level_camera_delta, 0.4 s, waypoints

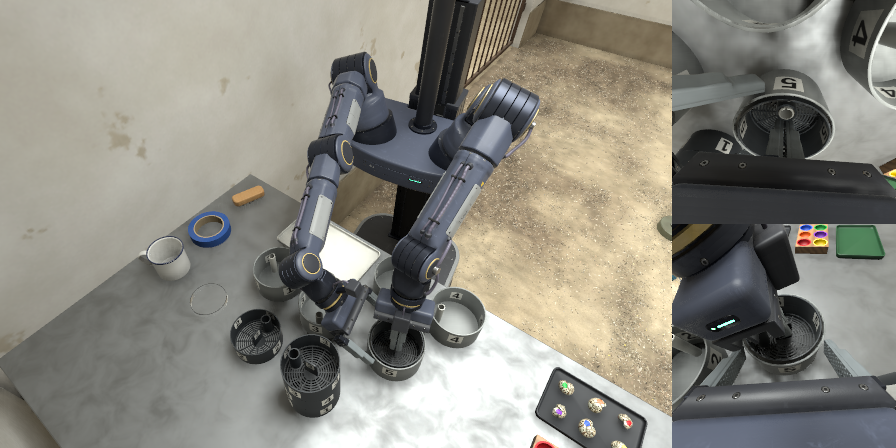R 79 810 402, 70 65 -31, -40 0 -91, 107. L 119 816 385, -9 96 -28, 95 0 -30, 2. Camera 871, -1 75 66, 100 1 0

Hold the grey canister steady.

R500500500500500500499 L500511501500500500498
